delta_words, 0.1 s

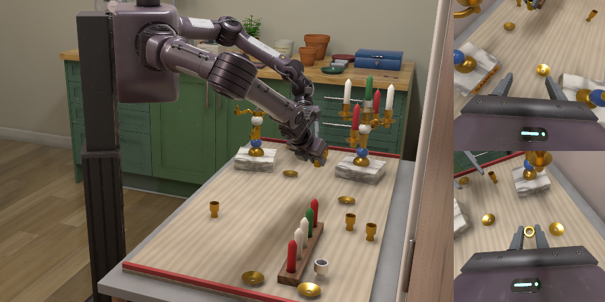R 289 592 1539, 47 71 53, 75 -1 -66, 23. L 285 601 1792, -2 69 -73, -100 0 2, 70. Base. Camera 729, 0 34 94, 100 -1 0

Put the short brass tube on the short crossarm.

R left 20 up 37 away 34 tipaway 0 close 10 L left 18 down 27 near 34 cw 5 B500500500
